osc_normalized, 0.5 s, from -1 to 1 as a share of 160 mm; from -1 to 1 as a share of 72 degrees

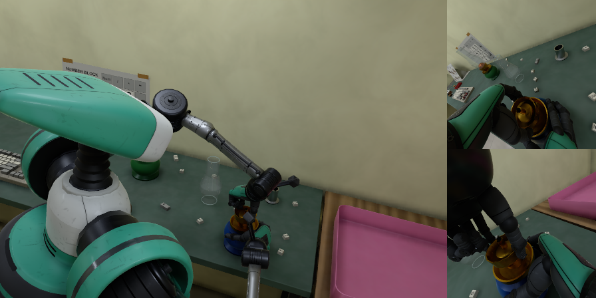R 522 74 63, 2 86 -51, 100 -2 0, 96, tips 16 -18 119, 22 99 126, 5 103 126, -12 102 123, -28 99 105. L 513 75 126, 0 0 -100, -19 -98 0, 60, tips 14 -12 125, 23 -88 126, 6 -86 125, -10 -40 63, -21 -39 57. Base. Camera -111 -606 868, 52 70 -49, 83 -55 11

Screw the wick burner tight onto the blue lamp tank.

[0.000, 0.000, 0.000, 0.000, 0.000, 0.000, -0.86, 0.000, 0.000, 0.000, 0.000, 0.000, 0.000, 0.000, 0.000, 0.000, 0.000, 0.000, 0.000, 0.000, 0.000, 0.000, 0.007, -0.011, 0.008, 0.003, -0.009, -0.771, 0.07, 0.004, -0.009, -0.005, -0.001, 0.017, -0.006, -0.001, 0.018, -0.007, 0.001, 0.001, -0.021, -0.003, 0.000, -0.010, 0.000, 0.000, 0.000]
